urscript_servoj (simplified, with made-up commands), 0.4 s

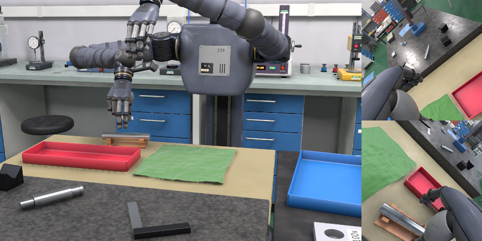R joints 73 68 -75 132 55 -70 54, 467 -219 887, 1 0 -100, 97 23 1, 81, tips 15 -2 125, 23 92 126, 6 96 125, -10 40 66, -22 39 59. L joints 107 -7 -70 59 61 -97 60, 601 -108 1127, 0 0 -100, -100 0 0, 83, tips 15 2 125, 21 -95 126, 4 -96 125, -12 -96 122, -28 -97 106. Torso joints 598. Base. Camera 1682 349 1238, -92 -29 -26, -29 96 -1
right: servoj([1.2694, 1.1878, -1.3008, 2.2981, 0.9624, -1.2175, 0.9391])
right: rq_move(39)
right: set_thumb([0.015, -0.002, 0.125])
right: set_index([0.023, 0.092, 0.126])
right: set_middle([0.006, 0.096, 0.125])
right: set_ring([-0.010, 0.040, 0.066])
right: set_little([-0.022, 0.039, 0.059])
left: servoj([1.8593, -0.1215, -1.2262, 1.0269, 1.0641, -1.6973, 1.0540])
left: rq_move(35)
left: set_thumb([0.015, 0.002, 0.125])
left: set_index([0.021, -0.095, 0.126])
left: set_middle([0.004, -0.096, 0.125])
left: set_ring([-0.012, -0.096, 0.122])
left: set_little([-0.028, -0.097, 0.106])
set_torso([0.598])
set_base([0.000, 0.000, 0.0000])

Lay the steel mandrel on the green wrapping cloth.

right: servoj([1.1586, 1.1796, -1.3498, 2.2743, 0.8167, -1.1339, 0.9760])
right: rq_move(105)
right: set_thumb([0.015, 0.010, 0.124])
right: set_index([0.024, 0.082, 0.126])
right: set_middle([0.006, 0.084, 0.125])
left: rq_move(127)
left: set_thumb([0.015, -0.016, 0.124])
left: set_index([0.021, -0.078, 0.126])
left: set_middle([0.004, -0.077, 0.125])
left: set_ring([-0.012, -0.078, 0.122])
left: set_little([-0.027, -0.082, 0.109])
set_base([0.000, 0.000, -0.0004])
